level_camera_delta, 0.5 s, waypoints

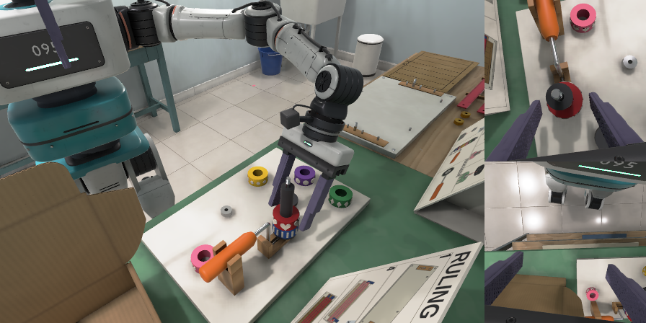R -368 169 463, 0 100 0, 84 0 54, 128. L 72 461 404, -30 92 -25, -63 0 78, 74. Base. Camera 549, -3 63 78, 100 5 0

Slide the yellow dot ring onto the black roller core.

R500500500 L507488577500500500500
